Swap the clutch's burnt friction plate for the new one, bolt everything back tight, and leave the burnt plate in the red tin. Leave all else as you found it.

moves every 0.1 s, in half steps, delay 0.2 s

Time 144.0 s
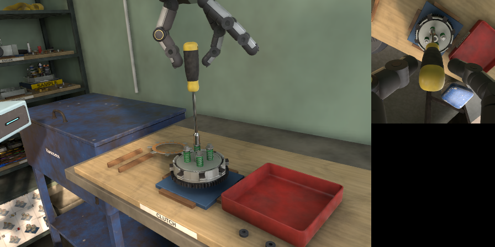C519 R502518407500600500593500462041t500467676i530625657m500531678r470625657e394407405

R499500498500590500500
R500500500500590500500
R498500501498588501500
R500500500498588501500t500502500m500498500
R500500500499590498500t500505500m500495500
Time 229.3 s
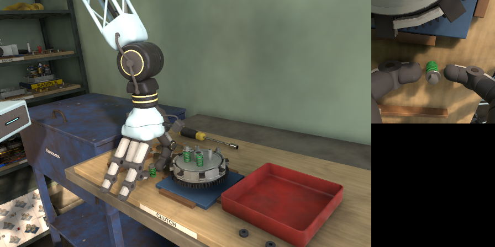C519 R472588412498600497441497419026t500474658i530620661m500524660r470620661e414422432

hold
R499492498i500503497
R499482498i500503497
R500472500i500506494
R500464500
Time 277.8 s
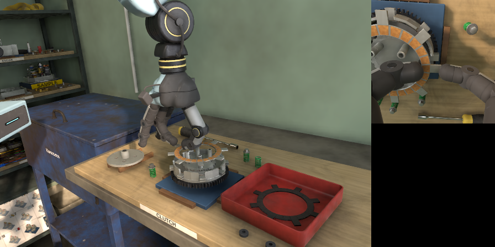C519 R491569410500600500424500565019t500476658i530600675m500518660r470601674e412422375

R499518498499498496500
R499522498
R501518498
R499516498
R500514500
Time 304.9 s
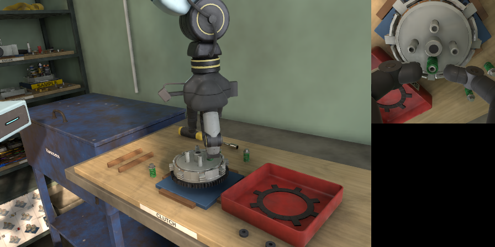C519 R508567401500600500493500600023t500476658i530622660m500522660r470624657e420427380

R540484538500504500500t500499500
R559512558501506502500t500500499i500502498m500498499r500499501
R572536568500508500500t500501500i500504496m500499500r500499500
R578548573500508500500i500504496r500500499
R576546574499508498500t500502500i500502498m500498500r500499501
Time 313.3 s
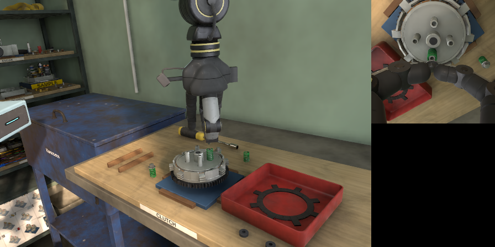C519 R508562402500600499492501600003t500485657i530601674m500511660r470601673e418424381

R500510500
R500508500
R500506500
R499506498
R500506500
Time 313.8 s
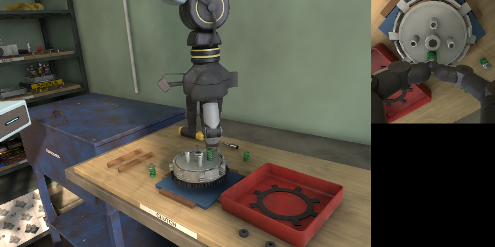C519 R508565402500600500492500600003t500485657i530601674m500511660r470601673e419426380

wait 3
Rt500502499m500497499
Rt500501500m500499500
Rt500499500m500501500
hold
Rt500498500m500502500
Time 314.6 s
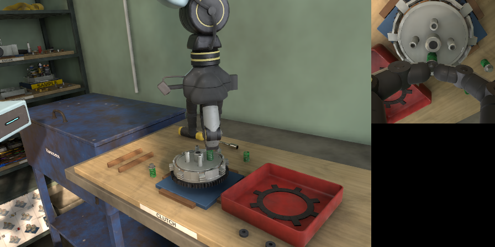C519 R508566402500600500492500600004t500484658i530601674m500511660r470601673e419426380

Rt500496500i500511494m500505500r500511494
Rt500495500i500516490m500507500r500517489
Ri500516489r500518488
Rt500498500i500513490r500513490
Ri500509492r500508493
Ri500506495r500505496
Ri500504497
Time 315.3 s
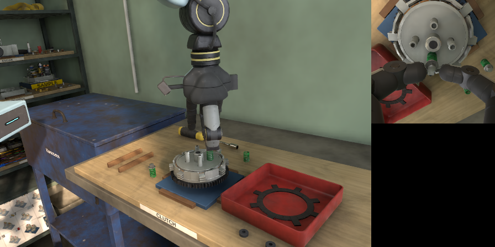C519 R508566402500600500492500600015t500479657i530619661m500518660r470620660e419426380

Rr500502499
hold
hold
R500496500
R500490500t500498500m500502500
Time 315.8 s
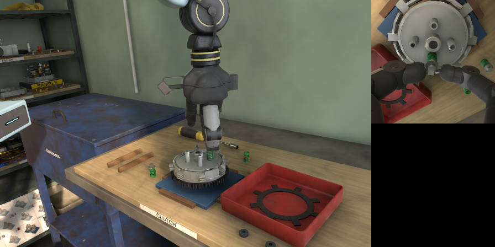C519 R508566402500600500492500600016t500479658i530625657m500518660r470624658e419426380

R500484500t500495500m500505500
R500480500500502500500
R506474507500512500500
R514472513500524500500
R526484526500544500500
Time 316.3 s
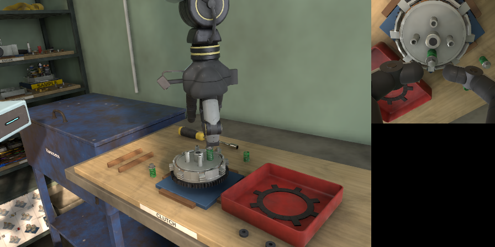C519 R509561402500600500496500600025t500475658i530625657m500523660r470623658e417424381

R537500533500560500500
R543510539500570500500
R545510541500572500500
R545512541500574500500
R543518541500574500500
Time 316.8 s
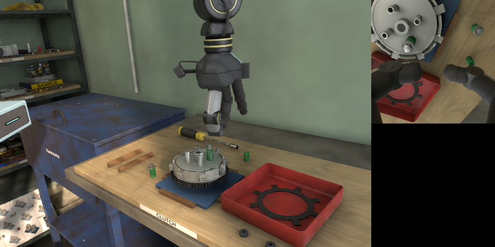C519 R518560410500600501547500589026t500474657i530625657m500523660r470623658e424427391

R543532541499574498500e541534546
R543544541498572499500e543540546
R543556539499570498500e546546549
R540558538499566498500e544546550
R529554529499550498500
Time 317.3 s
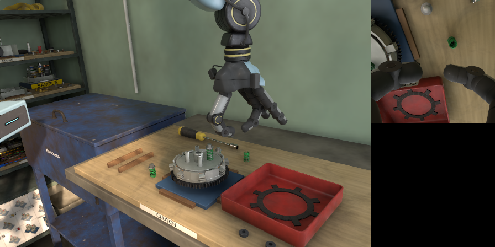C519 R530570421499600500591500541026t500474657i530625657m500523660r470623658e435437404

R520544517499532498500
R508526506501514498500
hold
R498498501500500500500
R500498500500500500500
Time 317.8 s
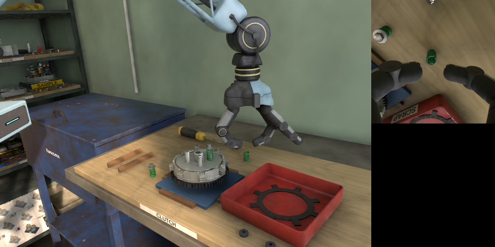C519 R534579426500600500599500515026t500474657i530625657m500523660r470623658e441444409

hold
hold
hold
hold
R498504501
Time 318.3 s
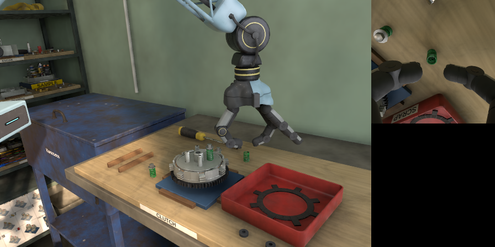C519 R534579426500600500599500515026t500474657i530625657m500523660r470623658e440444409

R496510501
R497522503
R499532502
R500534500
R499528498
R499520498
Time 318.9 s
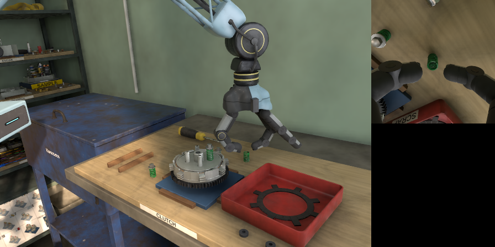C519 R534584426500600500599500515026t500474657i530625657m500523660r470623658e443446410

R500514500
R500510500
hold
hold
R500498500t500503500m500498500
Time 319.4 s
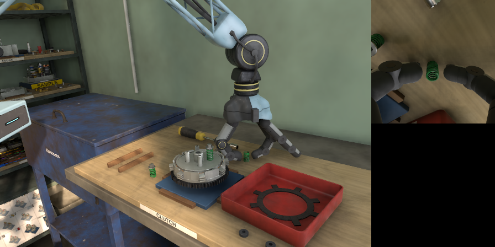C519 R534588426500600500599500515026t500474657i530625657m500523660r470623658e444448410

Rt500506500m500495500
hold
Rm500495500
Rt500503500m500495500
Rm500495500
Rt500498500m500499500
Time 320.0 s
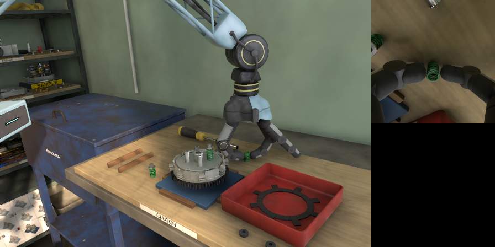C519 R534588426500600500599500515015t500480658i530625657m500518660r470623658e444448410

Rt500500499i500498502m500498498r500499501
Ri500495504r500497503
Rt500503499i500494505m500497498r500496504
Ri500495504m500497499r500496504
Ri500494504r500496503
Ri500494504
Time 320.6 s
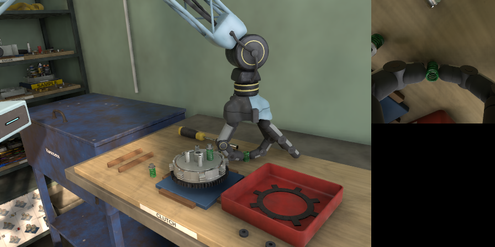C519 R534588426500600500599500515013t500480657i530619661m500516659r470620661e444448410

Ri500494504r500497502
R500496500i500496503r500496503
R500492500
R500484500r500496502
R498478499
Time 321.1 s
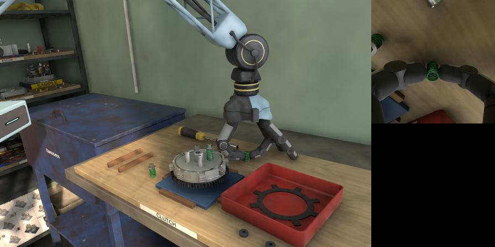C519 R534587426500600500599500515013t500480657i530611667m500516660r470614666e443448410

R494466495500494500500r500498501
R487454491500486500500
R472436481500468500500
R454424470500450500500
R443418461500436500500
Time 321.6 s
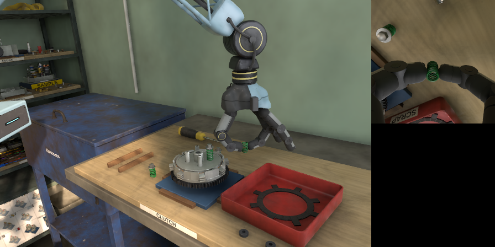C519 R531578424500600500596500527013t500480657i530611668m500516660r470611667e438441407

R435426457501430502500
R433446455499426502500
R430466452499422502500
R428482452501420502500
R428492452501420502500
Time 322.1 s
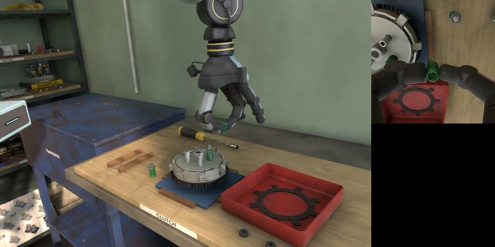C519 R514561413501600500562500579013t500480657i530611668m500516660r470611667e422425394

R428498452501422502500
R433502457501428502500
R448514465501444502500
R466526477499462502500
R485522490499482502500
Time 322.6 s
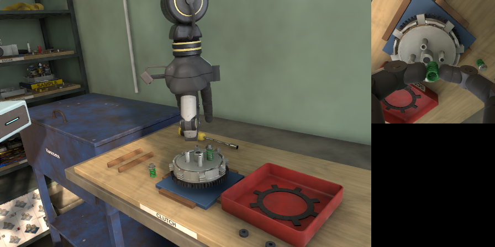C519 R497561402501600500501500600013t500480657i530611668m500516660r470611667e410419382

R495508497500494500500
hold
hold
hold
R500506500
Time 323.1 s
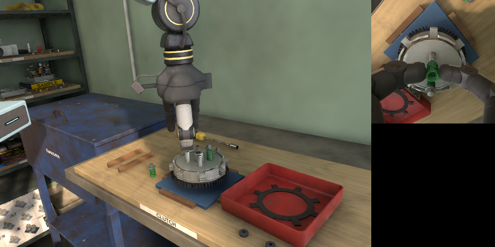C519 R495564400500600500492500600013t500480657i530611668m500516660r470611667e410419380

R502510499
R502512499
R500510500
R498508501
R500508500
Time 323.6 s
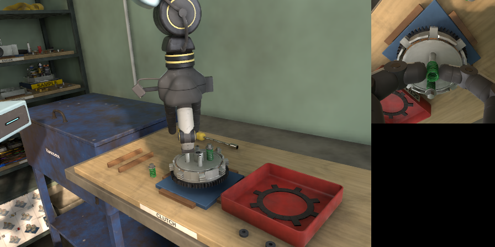C519 R495566400500600500493500600013t500480657i530611668m500516660r470611667e411420380

R500508500
R500506500
hold
hold
R500500500
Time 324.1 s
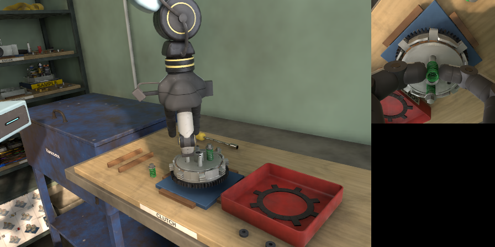C519 R495568400500600500493500600013t500480657i530611668m500516660r470611667e412421380

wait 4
R500506500
R500514500
R500520500
R500520500
R500516500
R500510500
